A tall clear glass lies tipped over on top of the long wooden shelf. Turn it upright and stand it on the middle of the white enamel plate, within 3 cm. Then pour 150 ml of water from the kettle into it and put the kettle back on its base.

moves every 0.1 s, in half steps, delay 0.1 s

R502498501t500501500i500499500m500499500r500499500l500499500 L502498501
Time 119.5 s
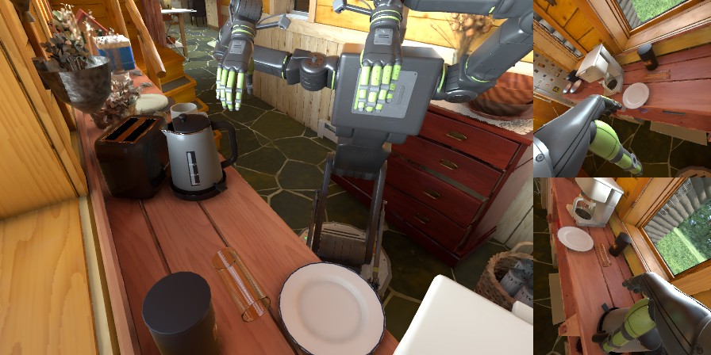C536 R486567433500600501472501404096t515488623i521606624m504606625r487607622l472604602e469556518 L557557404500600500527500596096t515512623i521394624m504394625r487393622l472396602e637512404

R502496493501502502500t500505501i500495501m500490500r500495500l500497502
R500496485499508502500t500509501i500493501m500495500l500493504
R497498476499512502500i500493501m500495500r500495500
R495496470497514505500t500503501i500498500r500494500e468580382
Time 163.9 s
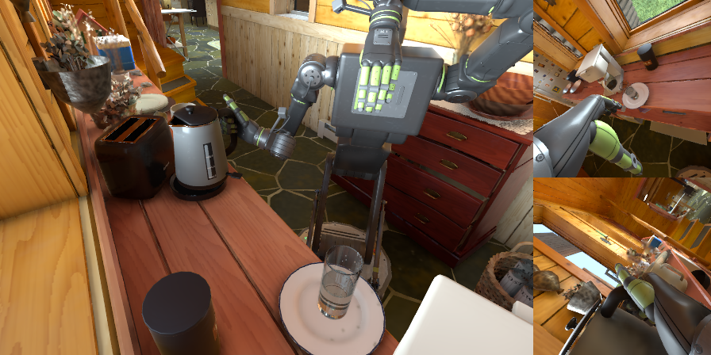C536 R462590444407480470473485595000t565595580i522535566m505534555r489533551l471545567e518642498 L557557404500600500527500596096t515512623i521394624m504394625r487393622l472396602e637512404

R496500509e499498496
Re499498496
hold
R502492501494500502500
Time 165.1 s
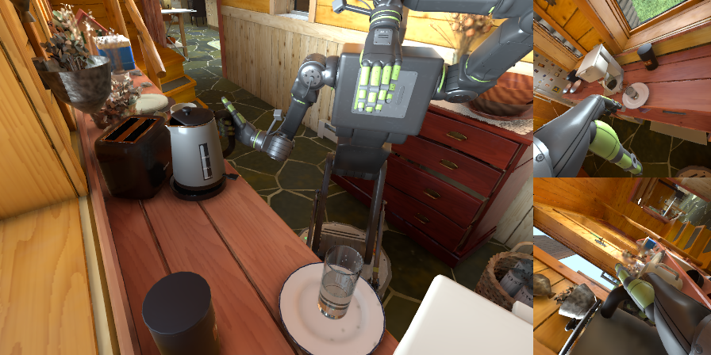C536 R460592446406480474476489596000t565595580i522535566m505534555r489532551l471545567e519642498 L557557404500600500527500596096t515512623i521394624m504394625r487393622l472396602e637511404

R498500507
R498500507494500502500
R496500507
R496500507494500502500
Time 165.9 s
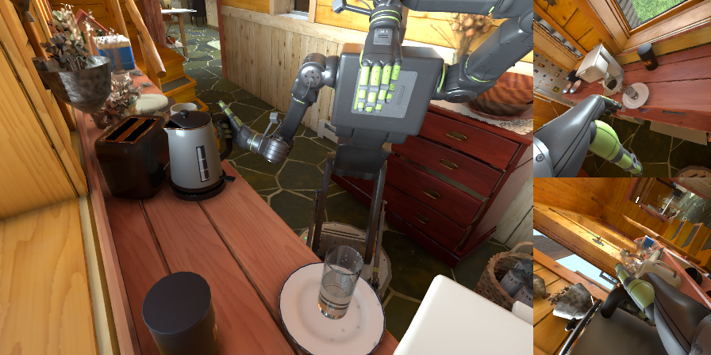C536 R457596448406480474476491597000t565595580i522535566m505534555r489532551l471545567e519642501 L557557404500600500527500596096t515512623i521394624m504394625r487393622l472396602e637511404

R501504504
R502504501i500501496
R504504501
R504504501e496498507
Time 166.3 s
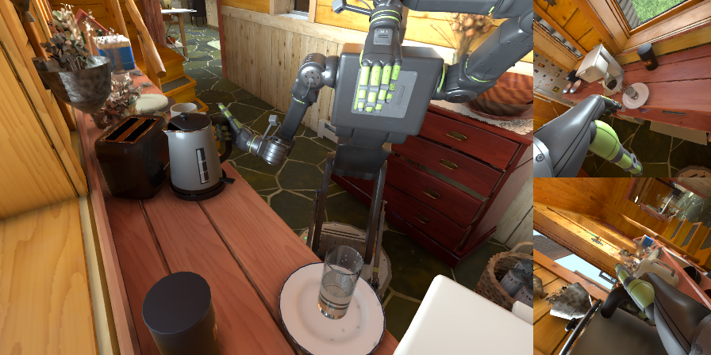C536 R457598448406480474476491597000t565595580i521535566m505534555r489532551l471545567e520642503 L557557404500600500527500596096t515512623i521394624m504394625r487393622l472396602e637511404

R502504501e496498507
R501506502e499500504
R502494501
R502492499
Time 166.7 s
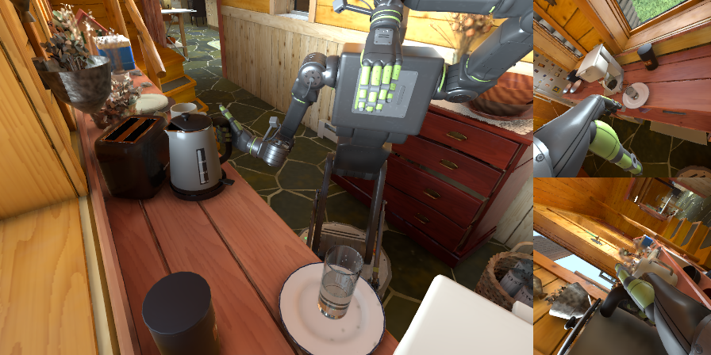C536 R457599449406479474476492597000t565595580i522535565m505534555r489532551l471545567e520641504 L557557404500600500527500596096t515512623i521394624m504394625r487393622l472396602e637511404

hold
hold
hold
hold
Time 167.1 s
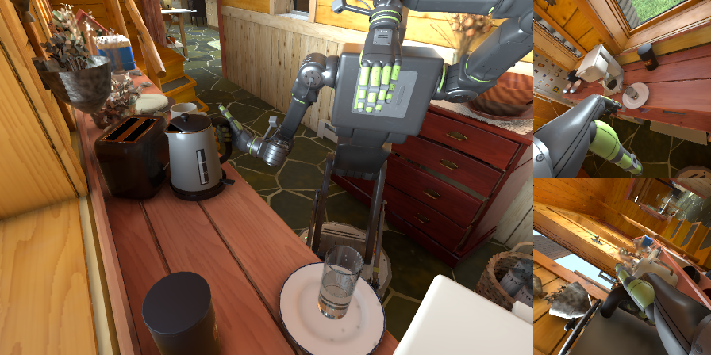C536 R457599448406480474476492597000t565595580i521535565m505534555r489532551l471545567e520642503 L557557403500600500527500596096t515512623i521394624m504394625r487393622l472396602e637511404

R503498503501500502500i501501497m500501498r500501499
Ri500504510m500503513r500501514l500501503
R502496501i500521530m500515539r500513537l499509515
R502496501498500501500i501542537m500544553r499539551l498518521
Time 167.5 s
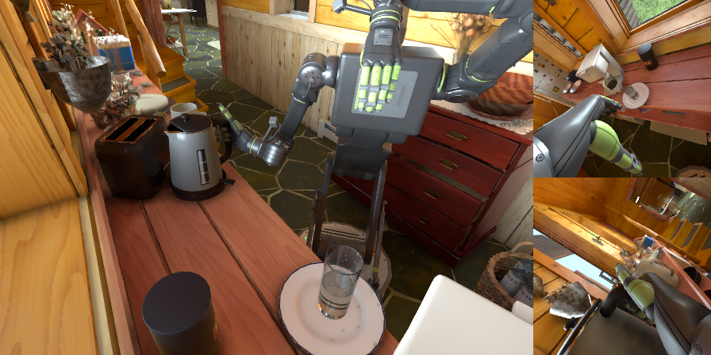C536 R457599448406479474476490596000t565595580i522536571m505534561r489532558l471546569e519642504 L557557404500600500527500596096t515512623i521394624m504394625r487393622l472396602e637511404

Ri502544527m500552542r498544539l497521519
Ri501528511m500533517r498529517
Ri501511502m500512504r499512505l499508503
Ri500502501m500504501r500506502
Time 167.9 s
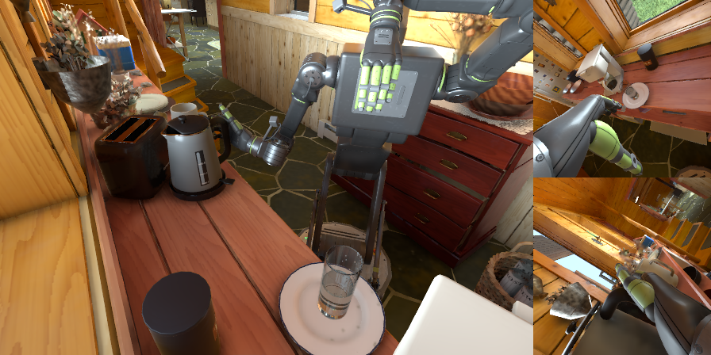C536 R457599449406479474476491597000t565595580i523580604m505581610r487572604l468567591e519642503 L557557404500600500527500596096t515512623i521394624m504394625r487393622l472396602e637511404

hold
Rr500504500
hold
hold
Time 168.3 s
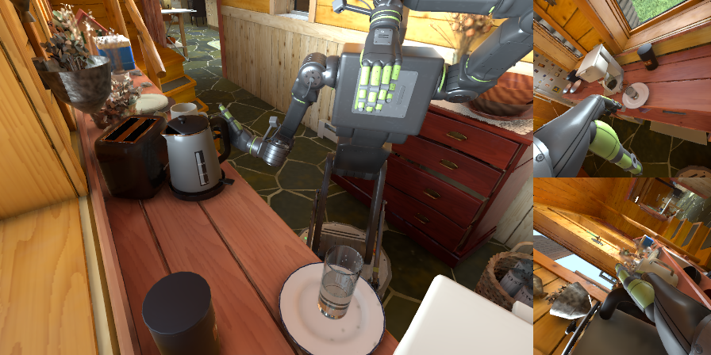C536 R457599448406479474476491597000t565595580i523581605m505584611r487578606l468569591e519642503 L557557404500600500527500596096t515512623i521394624m504394625r487393622l472396602e637511404

hold
hold
R502498499
hold
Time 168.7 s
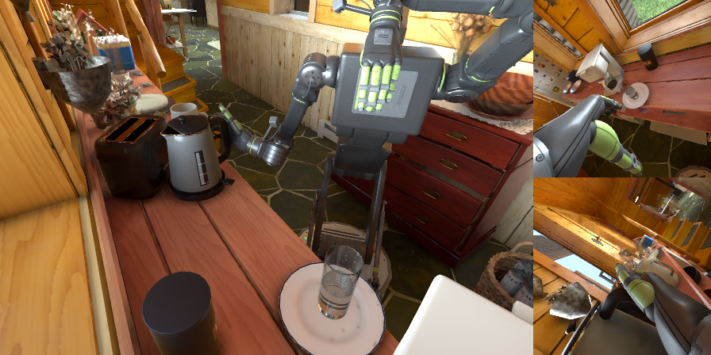C536 R457599448406479474476491597000t565595580i523581605m505584611r487578606l468569591e519642503 L557557404500600500527500596096t515512623i521394624m504394625r487393622l472396602e637511404

hold
R503498510
R504500522e521502517
R510500535500502500500e540506522
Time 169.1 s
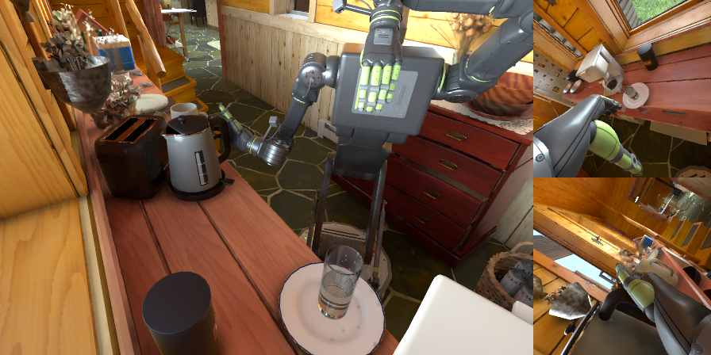C536 R457599449406479474475491597000t565595580i523581605m505584611r487578606l468569591e520641504 L557557404500600500527500596096t515512623i521394624m504394625r487393622l472396602e637511404

R522498541500504500500e541504526
R541494540500508500500e536502523
R556492536498512501500e535502515
R561490530498514501500e526502505
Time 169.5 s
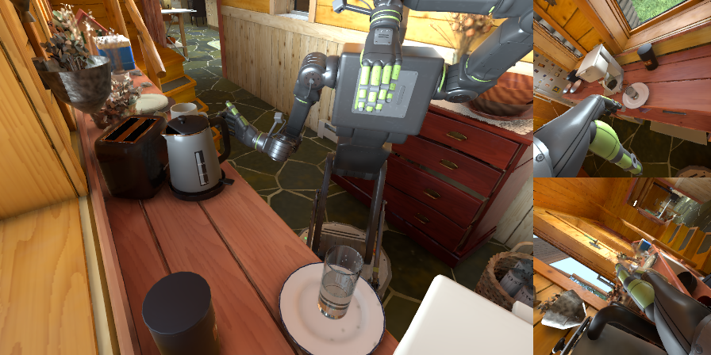C536 R463599458405480478479491597000t565595580i523581605m505584611r487578606l468569591e528642509 L557557404500600500527500596096t515512623i521394624m504394625r487393622l472396602e637511404

R557486523500514500500e516504499
R542488517500512500500e511504495
R526490511500508500500
R514494506
